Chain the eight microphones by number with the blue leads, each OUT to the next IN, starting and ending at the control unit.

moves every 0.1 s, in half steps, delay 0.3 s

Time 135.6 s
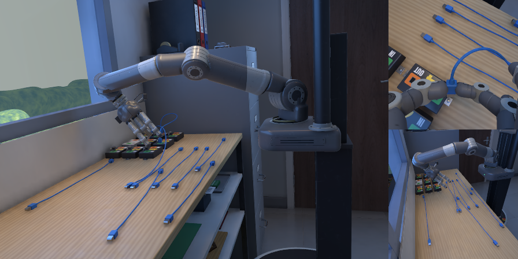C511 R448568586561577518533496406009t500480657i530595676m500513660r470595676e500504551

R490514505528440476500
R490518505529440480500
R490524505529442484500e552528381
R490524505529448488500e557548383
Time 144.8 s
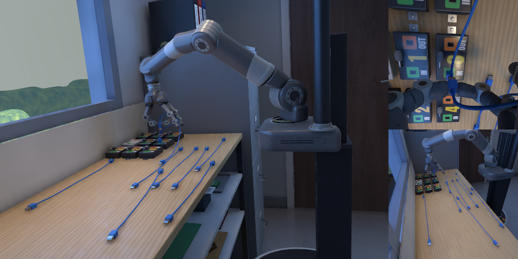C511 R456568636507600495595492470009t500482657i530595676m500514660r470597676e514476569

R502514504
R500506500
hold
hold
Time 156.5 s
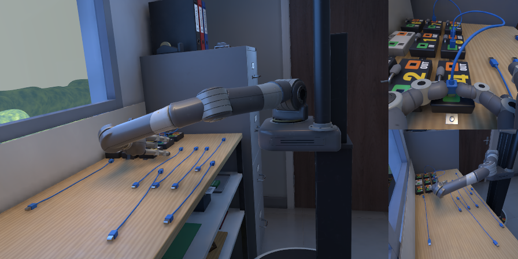C511 R442582591530536588595499469009t500480657i530595677m500513660r470594677e514532508

Rt500522486m500466474
hold
hold
R500508502496500502500
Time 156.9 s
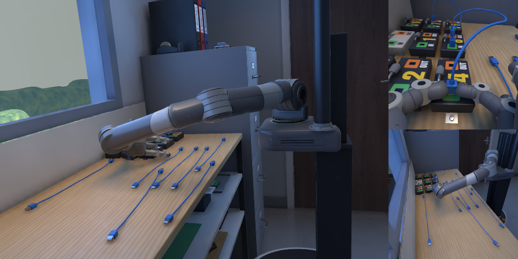C511 R442583591530536588595499469009t500481657i530595677m500513660r470594677e514532508

R502510502492500501500
R502512502492500501500
hold
hold
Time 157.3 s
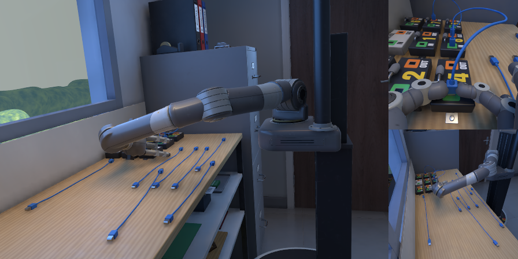C511 R442583592529539587595499468009t500481657i530595677m500513660r470594677e514531508

hold
R500500500500500500500
hold
hold
hold
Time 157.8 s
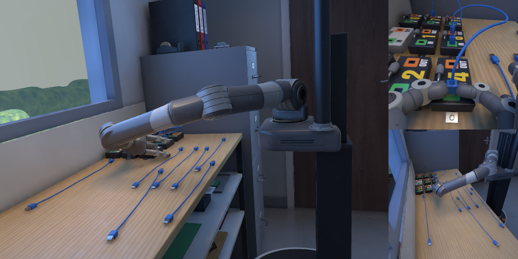C511 R442583592529540587595499468009t500481657i530595677m500513660r470594677e514530508

R500506502498500500500t500519489m500470479
R500510502496500500500t500508496m500486493
Rt500499500m500499500
R500510502496500500500t500498500m500501500
Rt500497500m500502500
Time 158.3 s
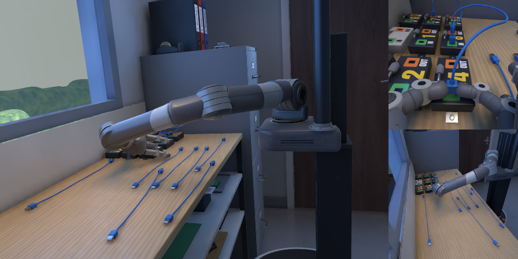C511 R442583592529541586595499468009t500481657i530595677m500513660r470594677e514530508

R502502502496500502500t500496500m500503500
R502500502490504503500t500491501i500512493m500510500r500511494
R500500502484510505500t500493500i500520488r500515492
R500498502473520510500t500498500i500520487r500528482
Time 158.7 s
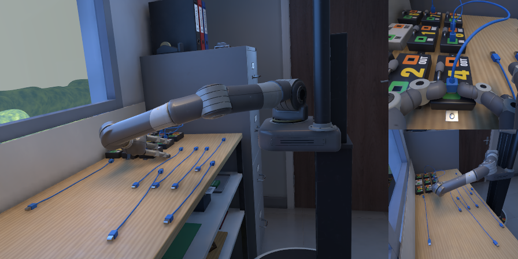C511 R442585592529545584595498468017t500476658i530595677m500517660r470595677e514529508

R500494502461528516500i500515489m500502500r500520486
R500492502455534521500i500511492r500513490
R502494504450538525500r500504496
R502494504450540529500i500505496r500504496
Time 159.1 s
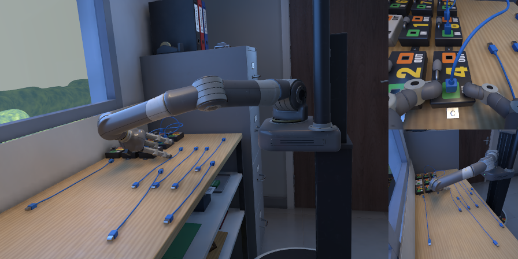C511 R442585591536562570590498456029t500472657i530616664m500525660r470620661e510519516

R502494504454544533500
R500494502460552534500r500505496
R500496502464560534500i500501499
R502498502470568536500r500504497
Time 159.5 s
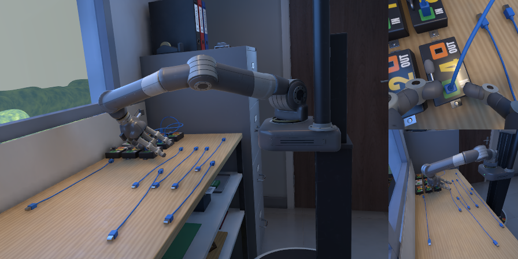C511 R442584591534588532573497432028t500473657i530623658m500525660r470621661e507502530

R504498502476574537500r500501499
R502498502482574537500
R504502502486574537500t500499501
R504504500492570538500
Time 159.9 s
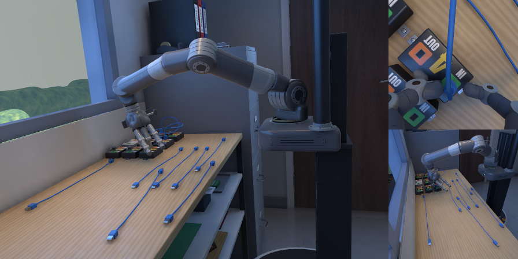C511 R442583590515599498532493406028t500474657i530624657m500525660r470625656e510489538

R502504500496562534500
R500498502498546526500
R502498502501528516500
R502500502501514508500
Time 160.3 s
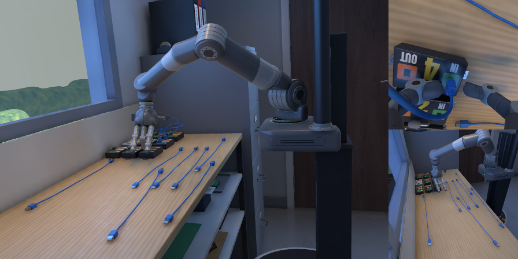C511 R441584590481598493478488403029t500473658i530624657m500525660r470623659e519479533

hold
R500500500
hold
hold
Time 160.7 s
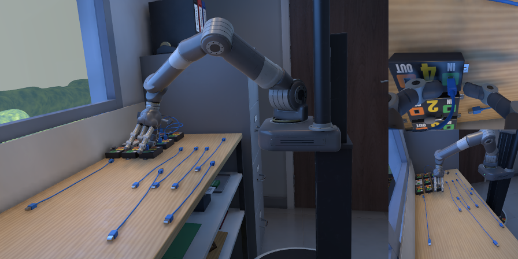C511 R441583591475597495470487406029t500473658i530624657m500525660r470623659e522478529

R500498500
R500496500
hold
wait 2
Rt500505500m500495500
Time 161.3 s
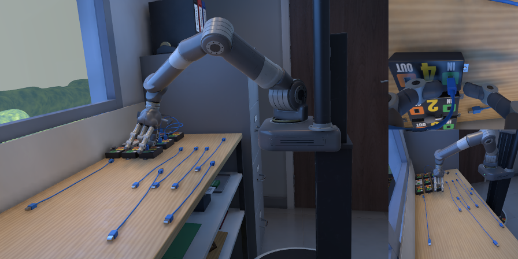C511 R441583591475597495470488405029t500473658i530624657m500525660r470623659e522477529

hold
Rt500505500m500495500
Rt500503500m500495500
Rt500503500m500495500
Rt500503500m500495500
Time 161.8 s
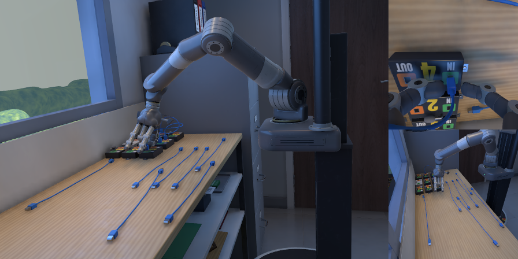C511 R441583591475597495470488405020t500477658i530624657m500520660r470623659e522477529

Rt500504500m500495500
Rt500501500m500495500
Rt500499499m500498499
Rt500508494i500497503m500486491r500499500
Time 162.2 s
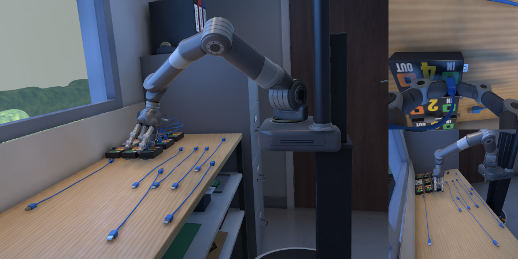C511 R441583591475597495470488405011t500480659i530624657m500514661r470623659e522477529

Rt500518489i500494505m500474481r500496503
Rt500524484i500493506m500466472r500493505
R500496500i500492506m500468474r500494505
R498492498t500524484i500492506m500466474r500496503
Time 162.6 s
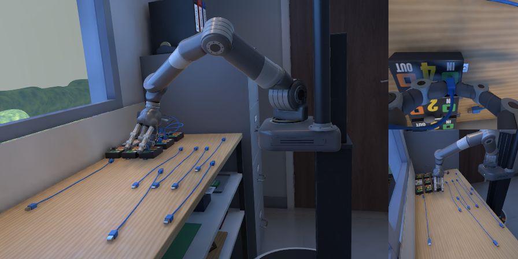C511 R441583591475597495470488405007t500481657i530622659m500511659r470619662e522477529

R498482500500500500500t500524484i500492506r500498502
R498466502i500492505m500466473r500498501
R493452510i500492505
R486442525i500492505r500497502
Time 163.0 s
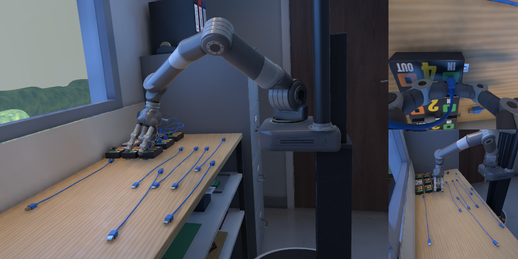C511 R441582591475597495470488405006t500482658i530612667m500511659r470610669e523477529

R473444544i500492505r500495503
R462454564498498500500i500492504
R451470579498496500500
R444488589r500498501
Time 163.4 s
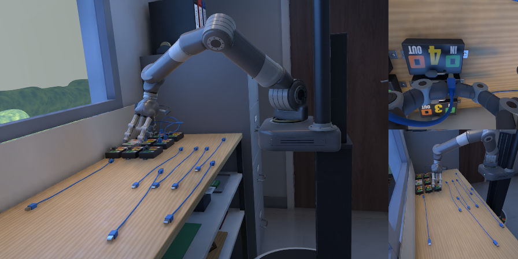C511 R438570596475597496470488405006t500482658i530603673m500511659r470607671e523474534

R442498593498498500500i500497501r500498501
R442500595
R444504595498498502500r500497501
R446512589498498502500
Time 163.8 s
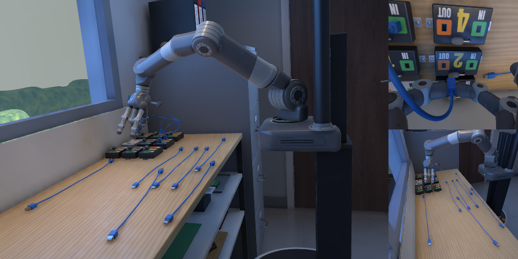C511 R426566615476597494472487405006t500482658i530596675m500511659r470603673e512480552

R453522575498498502500r500497501
R464532556r500496502
R478534533
R489528513r500496501
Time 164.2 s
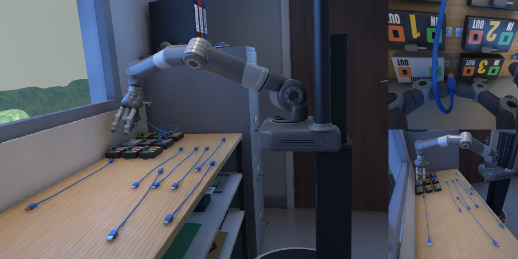C511 R414569636477597491474485405006t500482658i530595676m500511659r470599675e504492575

R496516504
hold
hold
hold
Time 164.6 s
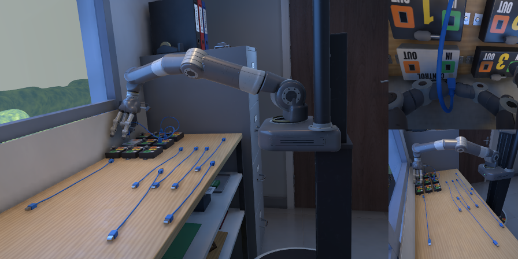C511 R412574639476597491474485405006t500482658i530595676m500511659r470594676e502498581

R500508500504498500500
R500516500506498498500
R500526498506500498500
R500530498506500498500
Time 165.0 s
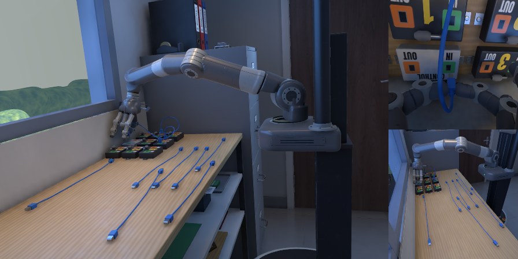C511 R412576640476597493474487404006t500482658i530595676m500511659r470594676e502498580

R500526500
R500520500
R500514500
R500510500
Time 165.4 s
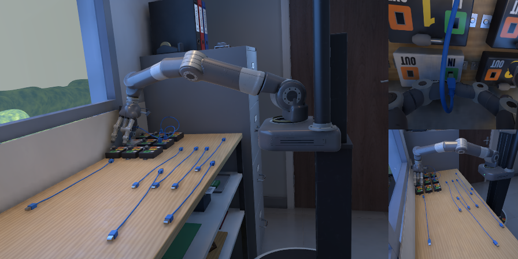C511 R412581639477597496474490404006t500482658i530595676m500511659r470594676e501500577

R500510500
hold
hold
R500510500
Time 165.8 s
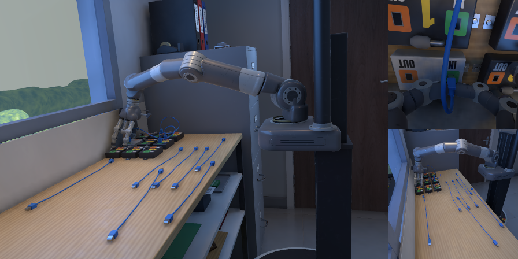C511 R412583639477597496474490404006t500482657i530595676m500511659r470594676e501501577

R500514500498500500500
R500522500496500500500
R500528500494500502500
R500534498492498501500
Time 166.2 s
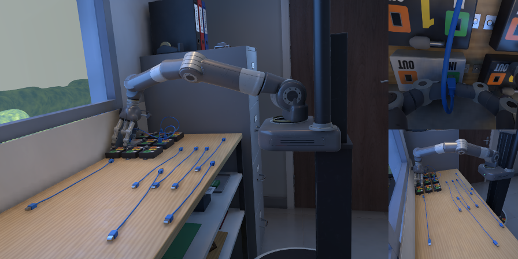C511 R412583640476597496474490404006t500482657i530595676m500511659r470594676e500501577

R500538498490498501500
R498538498490500499500
R498540498492500498500
hold
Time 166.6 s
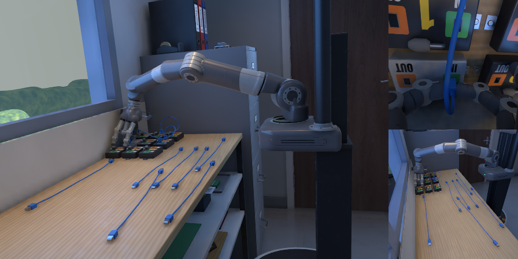C511 R412584640474596492475485404007t500483656i530595676m500513659r470595676e501502580

hold
hold
R498522496t500511494m500479489
R498510496t500500501m500498501
R498508496496498500500t500499500m500500501
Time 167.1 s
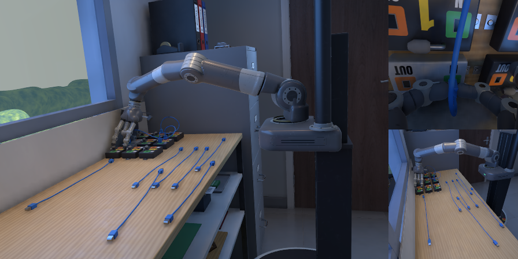C511 R412585640474596490474483405007t500483655i530595676m500513658r470595676e501502581

R500506498t500498499m500502500
R500498498t500497499m500503499
R500484498t500492501i500506497m500509500r500509496
R502466498500498500500t500484503i500517491m500515500r500517491e502490496
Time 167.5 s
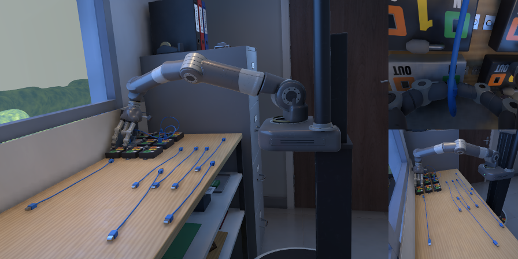C511 R412585639475596488475482405010t500481655i530595676m500515660r470595676e501502582

R506452498500494500500t500486503i500517491m500512501r500521488
R514442493500488500500t500494502i500516490r500519487
R527434490502482498500i500514489r500512491
R543432481502470498500i500511491r500508494
